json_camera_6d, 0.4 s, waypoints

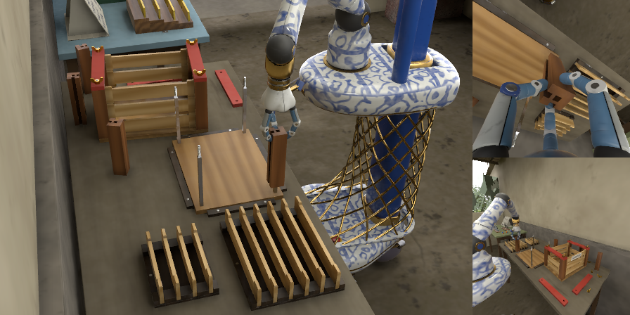R 111 -65 1705, 0 82 57, 30 55 -78, 27, tips 0 -14 144, 24 10 146, -22 9 146. Base. Camera 1953, 0 -80 -59
{"arm": {"position": [0.111, -0.065, 1.705], "rotation": [0.955, -0.170, 0.243, 0.297, 0.546, -0.784], "gripper": 0.027, "thumb": [0.000, -0.014, 0.144], "index": [0.024, 0.010, 0.146], "middle": [-0.022, 0.009, 0.146]}, "base": [0.000, 0.000, 0.000]}

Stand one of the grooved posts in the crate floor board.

{"arm": {"position": [0.111, -0.039, 1.724], "rotation": [0.955, -0.167, 0.245, 0.296, 0.543, -0.786], "gripper": 0.012, "thumb": [0.001, -0.013, 0.144], "index": [0.002, 0.005, 0.137], "middle": [-0.002, 0.006, 0.138]}, "base": [0.000, 0.000, 0.000]}
